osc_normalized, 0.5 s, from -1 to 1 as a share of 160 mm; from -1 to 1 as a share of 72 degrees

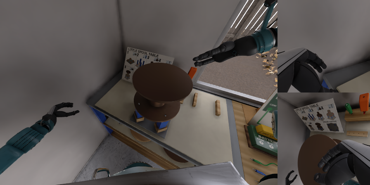R 415 -256 456, -9 98 -18, 61 -9 -79, 15, tips 16 31 124, 21 61 125, 4 61 125. L 457 344 156, 58 -58 -57, -71 -71 0, 57, tips 15 -11 124, 21 -83 125, 4 -83 125. Base. Head -6 48. Camera 127 -8 621, 66 -7 -74, -10 -99 0

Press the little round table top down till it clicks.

[0.072, 0.289, 0.027, -0.275, -0.242, 0.141, 0.98, -0.001, 0.041, 0.000, 0.000, -0.037, 0.001, 0.000, -0.037, 0.001, 0.000, 0.000, 0.000, 0.000, 0.000, 0.000, -0.19, 0.000, 0.000, 0.000, 0.000, 0.000, 0.000, 0.000, 0.000, 0.000, 0.000, 0.000, 0.000, 0.000, 0.000]
